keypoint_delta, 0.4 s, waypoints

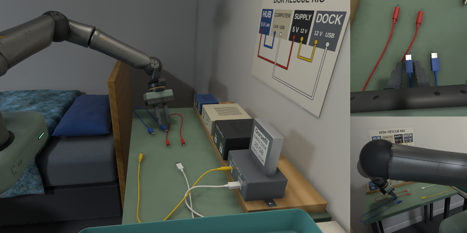R -43 420 834, 20 89 -41, -90 0 -44, 23. Base. Camera 455, 0 43 90, 100 -1 0

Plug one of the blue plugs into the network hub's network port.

R500519499499501499499501500 B500499500
